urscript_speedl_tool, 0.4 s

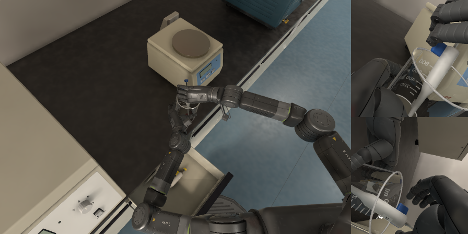R 114 749 557, -29 55 78, -93 4 -37, 57, tips 15 11 124, 21 85 125, 4 82 125, -12 82 122, -28 90 109. L 111 855 533, 57 36 74, 79 0 -61, 96, tips 16 12 123, 22 -105 125, 5 -101 126, -12 -97 122, -28 -97 106. Camera 1114, 7 87 49, 100 -8 0

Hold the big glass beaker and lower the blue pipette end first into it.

speedl(in_tool([-0.035, -0.001, -0.155, 0.00, 0.00, 0.00]), a=5) # right
rq_move(108) # right
set_thumb([0.000, 0.000, 0.000]) # right
set_index([0.000, -0.003, -0.001]) # right
set_middle([0.000, 0.000, 0.000]) # right
set_ring([0.000, 0.000, 0.000]) # right
set_little([0.003, -0.011, 0.000]) # right
speedl(in_tool([0.012, -0.002, -0.007, 0.04, 0.00, -0.02]), a=5) # left
rq_move(31) # left
set_thumb([0.000, 0.000, 0.000]) # left
set_index([0.000, 0.000, 0.000]) # left
set_middle([0.000, 0.000, 0.000]) # left
set_ring([0.000, 0.000, 0.000]) # left
set_little([0.000, 0.000, 0.000]) # left
